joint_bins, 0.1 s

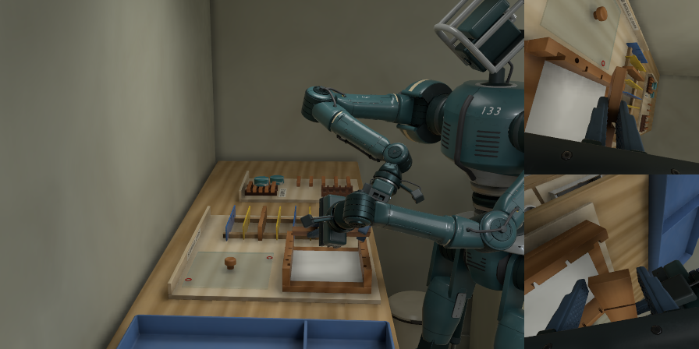R joints 98 24 -111 124 -137 74 -20, 450 -25 147, 65 14 -75, 51 64 57, 62. L joints 53 1 -34 61 -98 79 8, 548 -92 154, -9 -86 -50, -35 -44 82, 11. Torso joints 491. Base. Camera 1451 1065 702, -53 -80 -27, -83 55 -2

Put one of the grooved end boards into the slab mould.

132 132 132 135 134 133 130 144 128 128 128 128 128 128 128 1 128 128 128 128
